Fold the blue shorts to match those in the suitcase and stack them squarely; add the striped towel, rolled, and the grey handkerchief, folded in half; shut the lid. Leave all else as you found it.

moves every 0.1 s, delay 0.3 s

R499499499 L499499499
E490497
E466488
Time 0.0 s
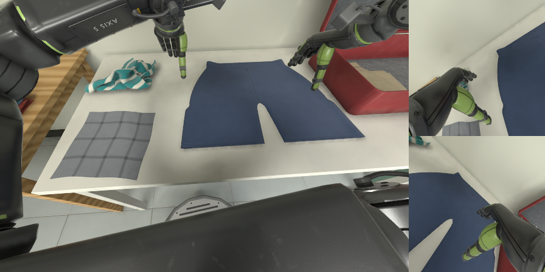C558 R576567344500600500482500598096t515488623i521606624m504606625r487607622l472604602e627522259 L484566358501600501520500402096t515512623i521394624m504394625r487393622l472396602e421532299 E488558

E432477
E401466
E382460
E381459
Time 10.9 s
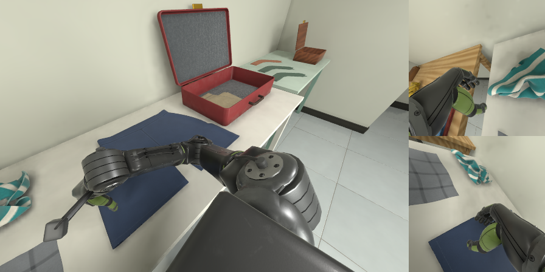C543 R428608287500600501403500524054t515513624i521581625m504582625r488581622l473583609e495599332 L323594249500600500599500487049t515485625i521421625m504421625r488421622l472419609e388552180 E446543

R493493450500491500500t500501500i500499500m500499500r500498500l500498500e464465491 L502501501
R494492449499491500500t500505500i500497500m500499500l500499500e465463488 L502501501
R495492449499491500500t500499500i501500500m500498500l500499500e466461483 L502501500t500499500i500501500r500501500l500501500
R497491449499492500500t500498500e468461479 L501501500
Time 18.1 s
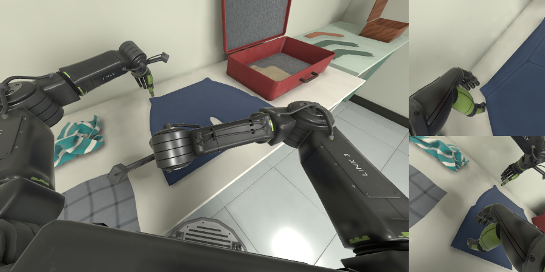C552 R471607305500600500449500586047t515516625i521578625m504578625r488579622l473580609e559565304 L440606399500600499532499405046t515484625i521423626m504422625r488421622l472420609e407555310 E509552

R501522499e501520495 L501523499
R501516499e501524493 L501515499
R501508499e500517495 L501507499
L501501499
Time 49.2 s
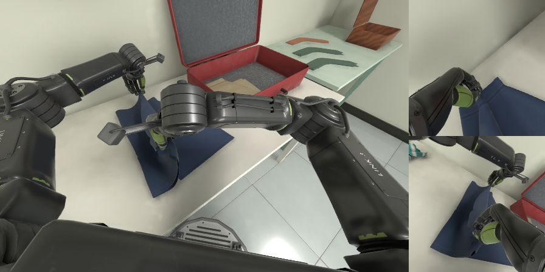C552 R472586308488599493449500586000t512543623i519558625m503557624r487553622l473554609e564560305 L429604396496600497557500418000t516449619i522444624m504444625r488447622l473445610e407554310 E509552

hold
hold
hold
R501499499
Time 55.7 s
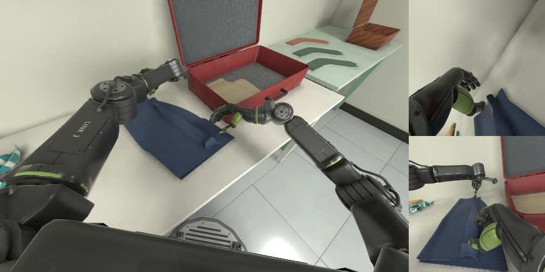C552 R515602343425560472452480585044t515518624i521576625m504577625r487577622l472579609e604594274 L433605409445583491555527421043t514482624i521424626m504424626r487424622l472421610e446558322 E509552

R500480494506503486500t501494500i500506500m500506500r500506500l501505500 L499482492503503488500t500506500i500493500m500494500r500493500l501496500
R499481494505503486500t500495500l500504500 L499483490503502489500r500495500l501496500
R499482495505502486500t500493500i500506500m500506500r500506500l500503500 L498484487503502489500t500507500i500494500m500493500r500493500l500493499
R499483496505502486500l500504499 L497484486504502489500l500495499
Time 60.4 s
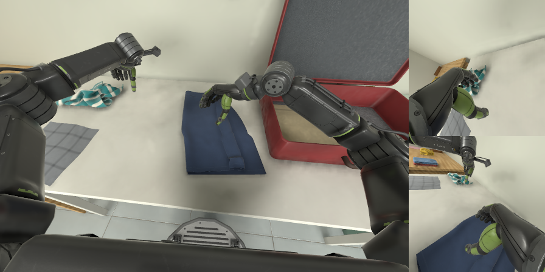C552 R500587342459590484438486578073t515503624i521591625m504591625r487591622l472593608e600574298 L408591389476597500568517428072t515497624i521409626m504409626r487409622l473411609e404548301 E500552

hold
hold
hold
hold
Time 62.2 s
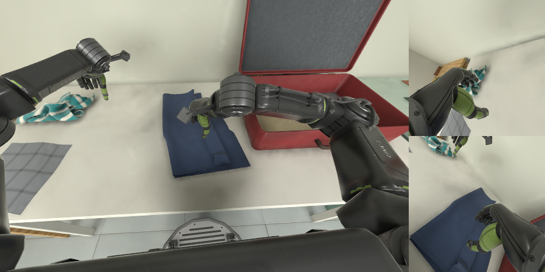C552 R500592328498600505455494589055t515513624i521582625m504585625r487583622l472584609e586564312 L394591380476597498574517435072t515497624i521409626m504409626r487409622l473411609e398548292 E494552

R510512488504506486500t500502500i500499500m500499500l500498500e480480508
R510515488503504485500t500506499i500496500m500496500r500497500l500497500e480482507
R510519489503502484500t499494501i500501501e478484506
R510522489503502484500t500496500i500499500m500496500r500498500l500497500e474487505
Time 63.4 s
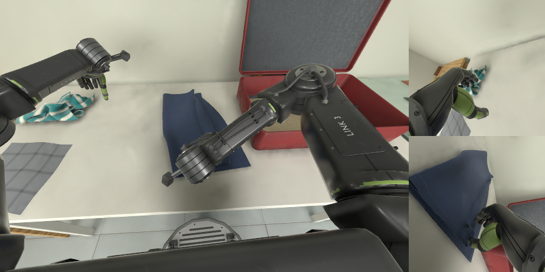C552 R513613316554583516472500596041t515520624i521574625m504578625r487576622l472578609e559549319 L394591380476597498574517435072t515497624i521409626m504409626r487409622l473411609e398548292 E494552

hold
L502499499500500499500
L505501501501500498500
L509503502502501495500
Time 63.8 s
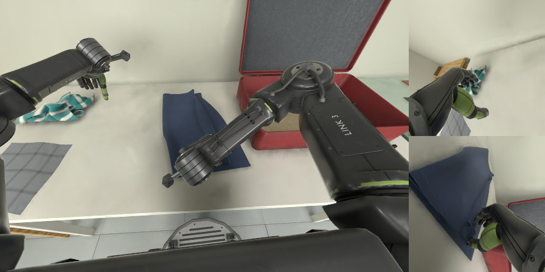C552 R513614316555582516472500596042t515519624i521575625m504576625r487576622l472578609e558548319 L394590380476597498574517435072t515497624i521409626m504409626r487409622l473411609e398548292 E494552

L515506504503501492500e501499500
L520508505503501489500e502499501
L525509506504501487500e503501503
L530510508505501484500e503503503
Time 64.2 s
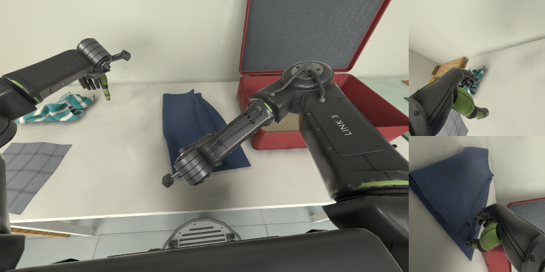C552 R513614316555582516472500596042t515519624i521575625m504576625r487576622l472578609e558548319 L396592380479598499574515435072t515497624i521409626m504409626r487409622l473411609e398548292 E494552

R501500499 L535511508505500480500e503502502
L540509508505499477500e503503502
L544507508506498475500e503505503
L548504509506497472500e504503503
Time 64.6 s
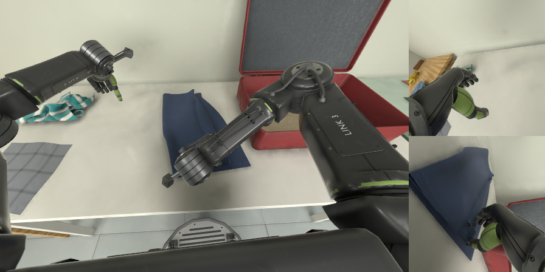C552 R513614316555582516472500596042t515519624i521575625m504576625r487576622l472578609e558548319 L409597384503600506575502434072t515497624i521409626m504409626r487409622l473411609e399549293 E494552

L551502508505495468500e504503503
L553496508505493466500e504503503
L554490508504491463500e504503503
L553484509502489461500e505504503
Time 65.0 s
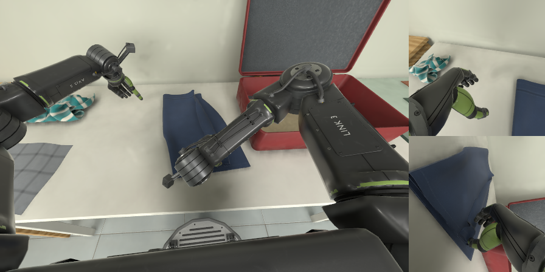C552 R513614316555582516472500596042t515519624i521575625m504576625r487576622l472578609e557549319 L427601388536592514574481436072t515497624i521409626m504409626r487409622l473411609e400550294 E494552

Re500498500 L550478510501487459500e505504504
L545474511499485457500e504505504
L538470513497483454500e505506504
L530466515495481453500e505504504
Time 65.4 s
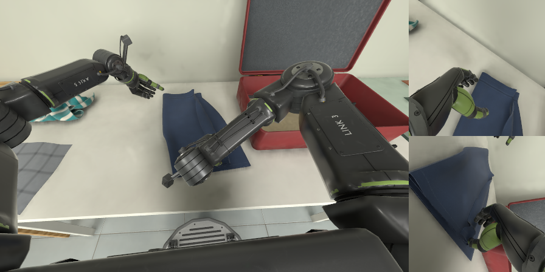C552 R513614316555582516472500596042t515519624i521575625m504576625r487576622l472578609e557548319 L454594393580554527559441444072t515497624i521409626m504409626r487409622l473411609e402552295 E494552

L521466516492479452500e505506503
L511467518490478452500e505506503
L500472520489477451500e506506504
L490479521487475452500
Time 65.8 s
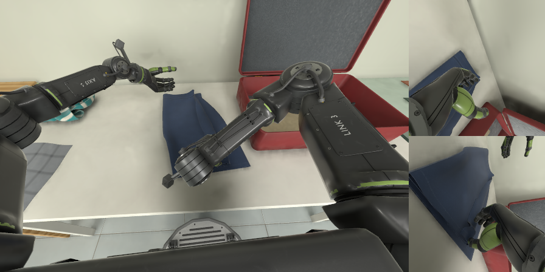C552 R513614316555582516472500596042t515519624i521575625m504576625r487576622l472578609e557548319 L469581400589503546525413458072t515497624i521409626m504409626r487409622l473411609e404553296 E494552

L482486520485474452500
L476497518483474452500
L472506515482473453500
L470511510483473454500e504507501
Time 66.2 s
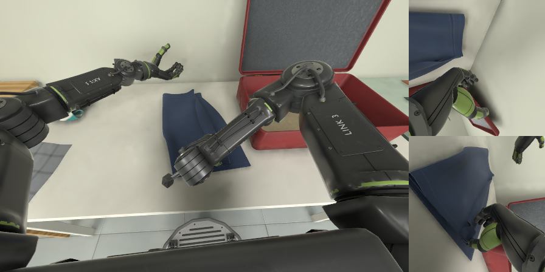C552 R513613316555582516472500596042t515519624i521575625m504576625r487576622l472578609e557548318 L466567411543458580462411473072t515497624i521409626m504409626r487409622l473411609e407555298 E494552

L471510503484474455500e502509501
L474508497484477456500e498507498
L479506492484479458500e496503497
L484511487483480460500e497502499
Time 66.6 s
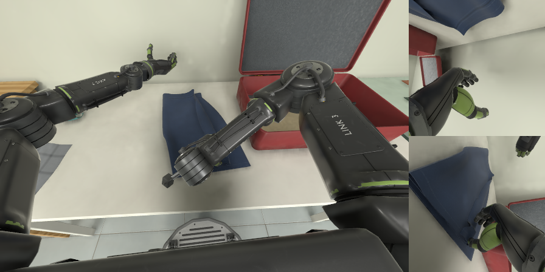C552 R513614316555582516472500596042t515519624i521575625m504576625r487576622l472578609e557548318 L451571418480473594421448468072t515497624i521409626m504409626r487409622l473411609e408557299 E494552

L490512484482482462500e497501499
L496515480481484465500e497502499
L502517477480485468500e497502498
L507515474479487470500e497502498
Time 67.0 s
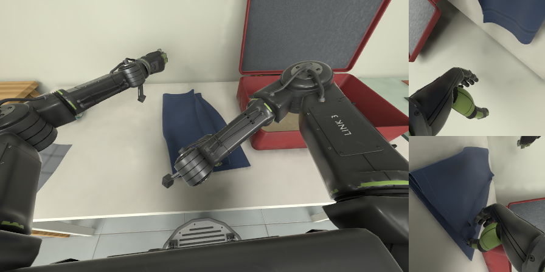C552 R513614316555582516472500596042t515519624i521575625m504576625r487576622l472578609e557548319 L441577414448520583415491448072t515497624i521409626m504409626r487409622l473411609e406558297 E494552

L511513472479489472500e496501497
L514511471480490475500
L516507471481492478500
L517505471481494480500
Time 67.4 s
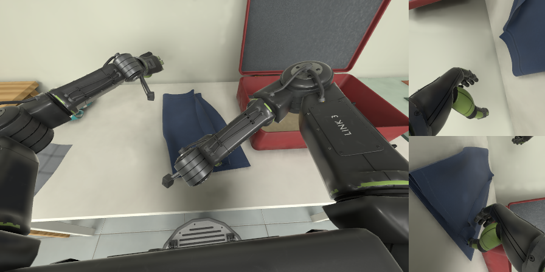C552 R513614316555582516472500596042t515519624i521575625m504576625r487576622l472578609e557548318 L442587403454567558429511431072t515497624i521409626m504409626r487409622l473411609e404559296 E494552

L517503471482495483500
L516501472483496485500
L515499475485497487500
L514497477487498489500
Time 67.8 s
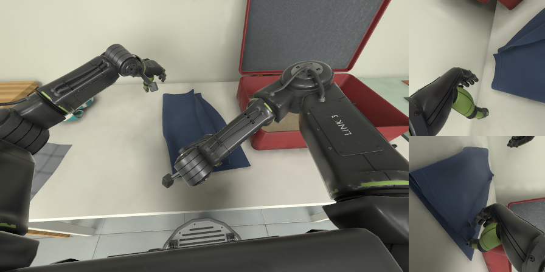C552 R513614316555582516472500596042t515519624i521575625m504576625r487576622l472578609e557548319 L450591389476592531441511420072t515497624i521409626m504409626r487409622l473411609e403559295 E494552

L512496480489499491500
L509496483491500493500
L507497487493500495500
L505497490495500497500
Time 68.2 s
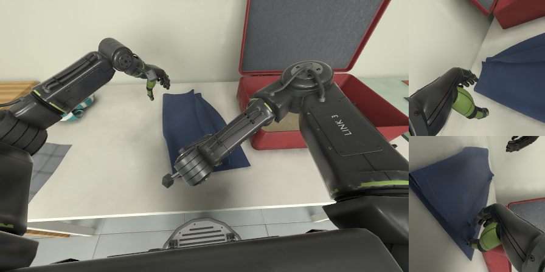C552 R513614316555582516472500596042t515519624i521575625m504576625r487576622l472578609e557548319 L456592379491599512446505416072t515497624i521409626m504409626r487409622l473411609e402560295 E494552

L503497494
L502498498499500499500
hold
hold
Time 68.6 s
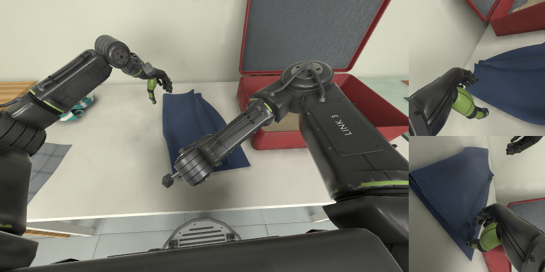C552 R513614316555582516472500596042t515519624i521575625m504576625r487576622l472578609e557548319 L459591372500600500446500416072t515497624i521409626m504409626r487409622l473411609e402560294 E494552

hold
R502500500500500501500
R504502501500500502500e506496500
R506505502499499503500e508492499
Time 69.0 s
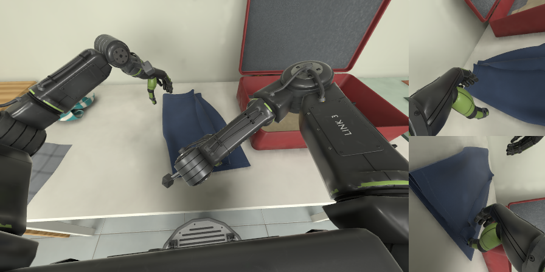C552 R513614316555582516472500596042t515519624i521575625m504576625r487576622l472578609e557548319 L459591372500600500446500416072t515497624i521409626m504409626r487409622l473411609e402560294 E494552

R507506502499499503500e509492499
R507508501499500504500e510499499
R505508500499501504500e510503500
R503507499499500503500e506501500
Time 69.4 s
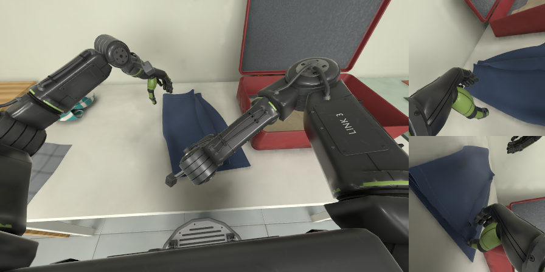C552 R515616317552584516471500596042t515519624i521575625m504576625r487576622l472578609e560545318 L459590372500600500446500416072t515497624i521409626m504409626r487409622l473411609e402560294 E494552

R501505500500500502500e501497500
R501502500500500501500e501497500
Re501499500
hold
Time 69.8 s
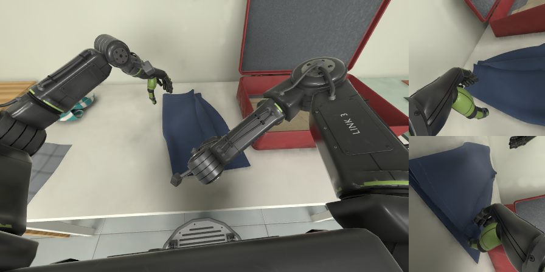C552 R516619318548586515472500596042t515519624i521575625m504576625r487576622l472578609e562546318 L459590372500600500446500416072t515497624i521409626m504409626r487409622l473411609e402560294 E494552

hold
Rt500503500i500497500m500497500r500497500l500496500
Rt500509499i500496500m500498500r500495500l500494500
Rt500502500i500497500m500497500r500498500l500498500
Rt501510498i500495499m500497499r500495500l500496500
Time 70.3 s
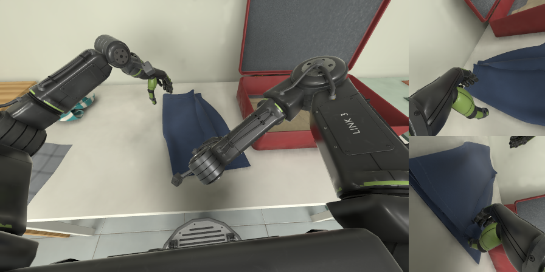C552 R516620318548587514471500596040t515519624i521575625m504575625r487575622l472577609e563546318 L459591372500600500446500416072t515497624i521409626m504409626r487409622l473411609e402560294 E494552

Rt502519495i500490498m500494499l500496500
Rt503530490i500484496m500492498r500496500
Rt503526489i499484496m500491498r500496500l501496500
Rt502517492i499487496m500492498r500495500l501495500
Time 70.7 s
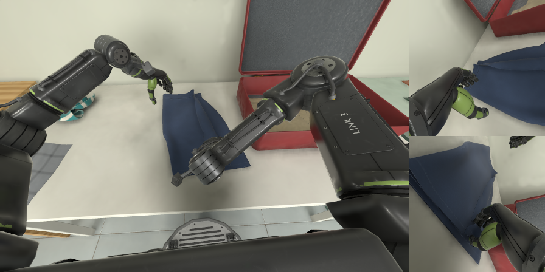C552 R516620318548586514471500596027t516528623i521570625m504571624r487570622l472572609e563546318 L459591372500600500446500416072t515497624i521409626m504409626r487409622l473411609e402560294 E494552

Rt501512495m500494499r500495500l500495500
Rt502514494i500486496m500494499r500496500l500496500
Rt502515493i500485495m500494499r500496500l500496500
Rt502516492i500483494m500493498r500496499l500496500
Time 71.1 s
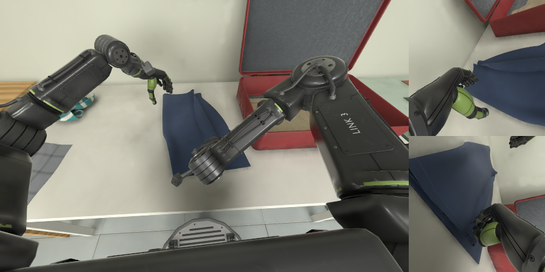C552 R516620318548586514471500596000t517547618i520562623m504562623r487564622l473566609e563546318 L459591372500600500446500416072t515497624i521409626m504409626r487409622l473411609e402560294 E494552

Rt502517491i499482494m500493498r500496499l500496500
Rm501493498
Rt502518491m501493498r500498500
Rt502519490i499481493m500493497l500498500
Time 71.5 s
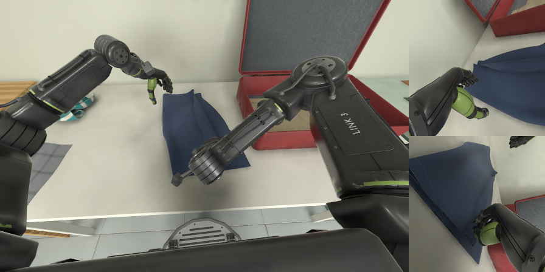C552 R516620318548586514471500596000t517547619i521562625m504559624r487558621l472560609e563545318 L459591372500600500446500416072t515497624i521409626m504409626r487409622l473411609e402560294 E494552

Rt502520490i499480493m500493497r500498500
Rm500492497l500498500
Rt503521489i500479492r500498500
Rm501492497l500498500
Rt503522488i501478491r500498500
hold
Rm500492496
Ri502477491
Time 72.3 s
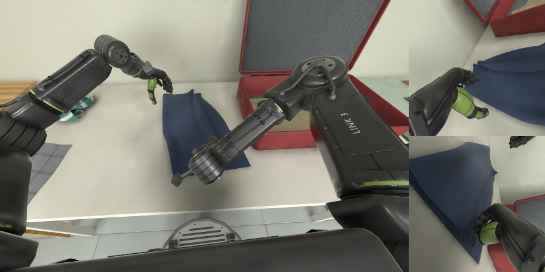C552 R516620318548587514471500596000t516548620i518562626m504557624r487554621l472556609e563545318 L459591372500600500446500416072t515497624i521409626m504409626r487409622l473411609e402560294 E494552

hold
Rm501491496l500499500
Rr500499500
hold
Rt502523487 Lt500499500i500502500m500502500r500502500l499498499
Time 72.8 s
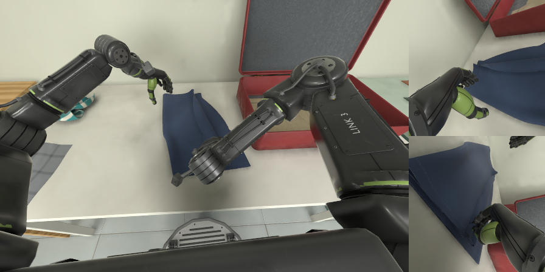C552 R516620318548586515471500596000t518548620i525560626m504557624r487553621l472555609e563545318 L459591372500600500446500416072t515497624i521409626m504409626r487409622l473411609e402560294 E494552

R501498499499500502500 L503501498t500494500m500501500
R502496499499500504500 L505503498501502500500t500497500m500503500r500503500l500501500
R503494499499500506500 L508506498501504500500t500497500i500504500m500504500r500504500
R504493500498500507500 L511508498500505500500t500497500i500501500m500501500r500505500l499501499
R505492500497500508500 L512510497500505501500t500485499i499506500m500503499r500504500l499499499
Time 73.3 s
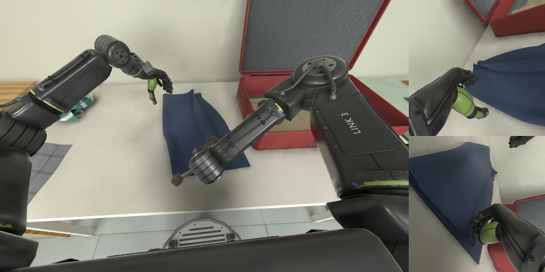C552 R516619318546588514471500596000t518548620i525560626m505557624r487552621l472555609e565545318 L460591372500600500446500416068t515494624i521411626m504410626r487410622l473412610e402561294 E494552

R505492501497501508500 L512510497500505501500t500496500i500504500m500505500r500505500l499503499
R505492501498501508500 L511509498500506500500t500497500i500504500r500505500
R505492500498500509500 L510509498500505500500t500497500i500504500m500509500r500505500l499504498
R505493500498500509500 L511510497500505500500t500497500i500505500m500505500r500505500l500500499
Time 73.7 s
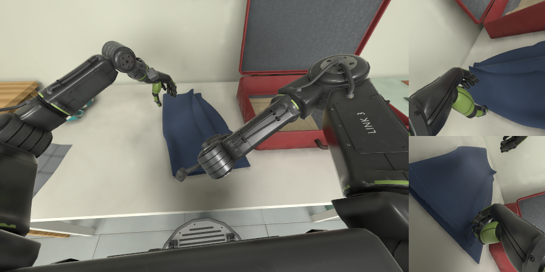C552 R517617318537592511471500596000t518548620i526560626m505557624r487552621l472555609e574544316 L464596371500600500440500420054t515485624i521416626m504414625r487416622l473417611e404563295 E494552

R506493500498500509500 L511510497500505500500t500497500i500509500m500505500r500505500l500503500
R507493500498500510500e529496488 L510510498500505500500t500497500i500505500m500505500r500505500l500505500
R507493500498500510500e529499486 L510510497501505500500t500492500i500506500m500505500r500505500l500509500
R508493500499500510500e532504484 L510510497501505500500t500496500i500506500m500505500r500505500l500504500
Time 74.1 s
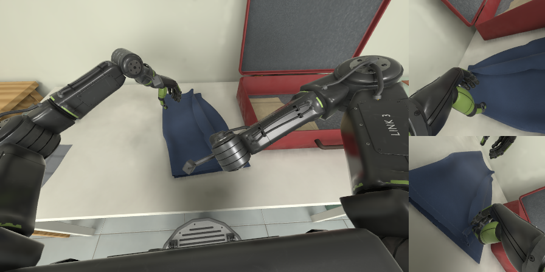C552 R519614318524597508472500596000t517548620i526559626m505557624r487552621l472555609e586543312 L469600371499600500433500426045t515482624i521421626m504423625r487422622l473420609e406566296 E494552

R508493501499500511500e533503482 L510511497500504500500t500493500i500506500m500505500r500505500l500505500
R509494501499500512500e532503479 L510510498500504500500t500496500i500507500m500505500r500505500l500505500
R509496501499500511500e532507478 L509510498500504500500t500496500i500507500m500505500r500505500l500505500
R509497500499500511500 L509510497500504500500t500496500i500506500m500505500r500505500l500505500
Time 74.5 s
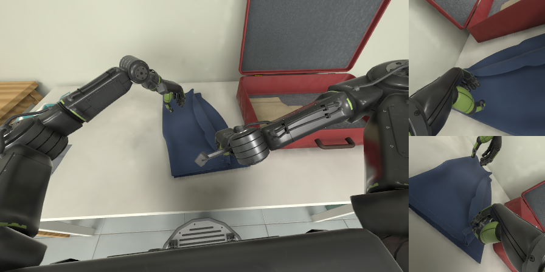C552 R521611319509599505472497596000t517548620i526559626m505557624r487552621l472555609e599543306 L473605370499600501428500431032t515477624i521430626m504429625r487429622l473428609e408568297 E494552

R508497500499500511500 L509507498500504500500t500496500i500505500m500505500r500506500l500505500
R508498501499500511500 L509507498500503500500t500496500m500505500
R508499501499501512500 L509507498500502500500t499496500i500502500m500505500r500504500l500503500
R509499501499501512500 L509507497500502500500t500496499i500504499m500501499
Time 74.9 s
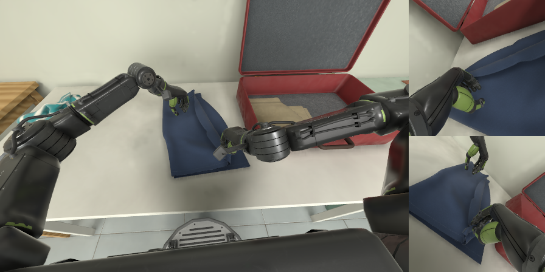C552 R525611319492600504472494596000t517548620i526559626m505556624r487552621l472555609e612547295 L477610370499600500424500435019t515471624i521438626m504435626r487435622l472435609e411571298 E494552

R509498500499501511500 L509505498501502499500t501488496i500508497m500503498r500502500
R507498500500501509500 L507504498501502499500t500498500i500502500m500501500
R505499500500500506500 L504502498500501500500t500494499i500502499m500503500
R503499500500500503500 L502501499t501489496i499505498m500504499
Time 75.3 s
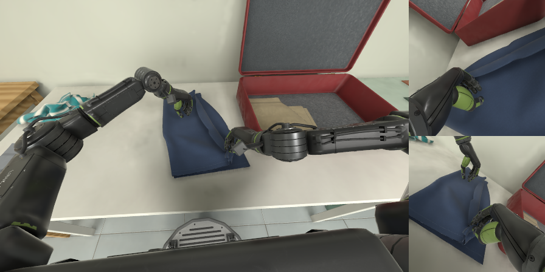C552 R528610320475597502474491596000t517548620i526559626m505556624r487552621l472555609e622551283 L481614369499600500422499438009t515466624i521442625m504440625r487440622l472438609e413573299 E494552

Lt499503501i500497500m500500501
L499499499i500495502
hold
Lt500503501
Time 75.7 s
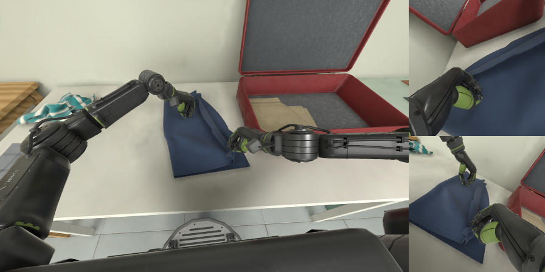C552 R529610320468595502475489596000t517548620i526559626m505556624r487552621l472555609e625552278 L483615369499600500421500439000t516457622i521446624m504444624r487441622l472439609e414573299 E494552

hold
R498499499 L499499499
L498499499
hold
